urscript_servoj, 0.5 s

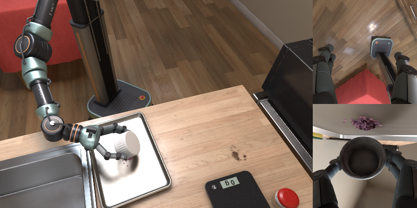R joints 5 57 51 -40 55 -16, 555 -602 74, 87 40 -30, -45 88 -14, 80, tips 0 -53 146, 12 45 147, -12 44 147. L joints -7 142 118 -44 62 -71, 411 360 302, 0 0 -100, 0 -100 0, 126, tips 0 75 145, 12 -74 147, -12 -74 147. Torso joints 778. Camera 836 -880 763, -30 55 -78, 88 48 -1
servoj([0.0855, 0.9978, 0.8868, -0.6983, 0.9669, -0.2851]) # right
rq_move(93) # right
set_thumb([0.000, -0.053, 0.146]) # right
set_index([0.012, 0.045, 0.147]) # right
set_middle([-0.012, 0.044, 0.147]) # right
servoj([-0.1138, 2.4747, 2.0548, -0.7668, 1.0886, -1.2400]) # left
rq_move(0) # left
set_thumb([0.000, 0.075, 0.145]) # left
set_index([0.012, -0.074, 0.147]) # left
set_middle([-0.012, -0.074, 0.147]) # left
set_torso([0.778])

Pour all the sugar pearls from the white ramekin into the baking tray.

servoj([0.0823, 1.0660, 0.9850, -0.9131, 0.9743, -0.4077]) # right
rq_move(123) # right
set_thumb([0.000, -0.030, 0.145]) # right
set_index([0.012, 0.026, 0.145]) # right
set_middle([-0.012, 0.025, 0.145]) # right
servoj([-0.1134, 2.4731, 2.0549, -0.7682, 1.0893, -1.2394]) # left
